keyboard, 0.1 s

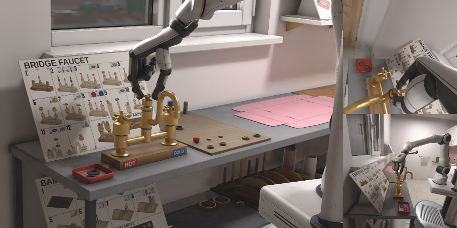R -52 365 1574, -1 100 -1, -100 -1 7, 9, tips 20 44 176, 23 86 177, 9 64 101, -14 59 90, -31 58 81. Base. Camera 559, 1 26 97, 100 -4 0

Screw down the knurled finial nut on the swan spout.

> x3 thumb -6 3 0 index 6 -3 0
